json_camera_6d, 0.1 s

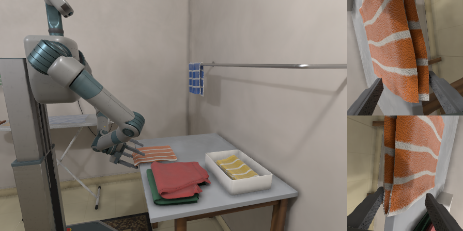R -208 276 1292, 85 43 32, 48 -87 -10, 81. L -244 248 1464, 84 43 32, -48 87 10, 89. Base. Camera 1392, 0 -97 -24
{"right": {"position": [-0.208, 0.276, 1.292], "rotation": [-0.234, -0.234, 0.944, 0.479, -0.873, -0.098], "gripper": 0.081}, "left": {"position": [-0.244, 0.248, 1.464], "rotation": [0.239, 0.236, -0.942, -0.482, 0.871, 0.096], "gripper": 0.089}, "base": [0.000, 0.000, 0.000]}

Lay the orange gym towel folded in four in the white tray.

{"right": {"position": [-0.213, 0.271, 1.289], "rotation": [-0.231, -0.236, 0.944, 0.480, -0.871, -0.100], "gripper": 0.075}, "left": {"position": [-0.253, 0.236, 1.460], "rotation": [0.239, 0.237, -0.942, -0.483, 0.870, 0.097], "gripper": 0.083}, "base": [0.000, 0.000, 0.000]}
